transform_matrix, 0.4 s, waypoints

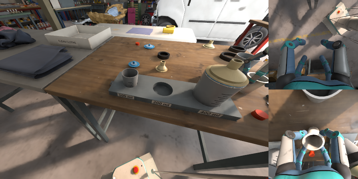R 224 -504 58, 1 0 -100, -100 -9 -1, 48, tips 0 -31 123, 31 0 123, 0 31 123, -31 0 123. L 349 381 218, 0 0 -100, 0 -100 0, 58, tips 0 35 123, 35 0 123, 0 -36 123, -36 0 123. Base. Head -21 46. Camera 151 -29 250, 65 -25 -72, -36 -93 0
right matrix: 0.086 -0.996 0.007 0.224 -0.996 -0.086 -0.004 -0.504 0.005 -0.007 -1.000 0.058; gripper: 0.048; thumb: 0.000 -0.031 0.123; index: 0.031 0.000 0.123; middle: 0.000 0.031 0.123; ring: -0.031 0.000 0.123
left matrix: 1.000 -0.001 -0.001 0.349 -0.001 -1.000 -0.003 0.381 -0.001 0.003 -1.000 0.218; gripper: 0.058; thumb: 0.000 0.035 0.123; index: 0.035 0.000 0.123; middle: 0.000 -0.036 0.123; ring: -0.036 0.000 0.123
base: 0.000 0.000 0.000
head: -0.367 0.804

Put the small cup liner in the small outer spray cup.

right matrix: 0.086 -0.996 0.007 0.225 -0.996 -0.086 -0.004 -0.504 0.004 -0.007 -1.000 0.061; gripper: 0.032; thumb: 0.000 -0.027 0.121; index: 0.026 0.000 0.121; middle: 0.000 0.025 0.121; ring: -0.026 0.000 0.121
left matrix: 1.000 -0.001 -0.003 0.350 -0.001 -1.000 -0.003 0.381 -0.003 0.003 -1.000 0.218; thumb: 0.000 0.035 0.124; middle: 0.000 -0.035 0.123; ring: -0.036 0.000 0.124
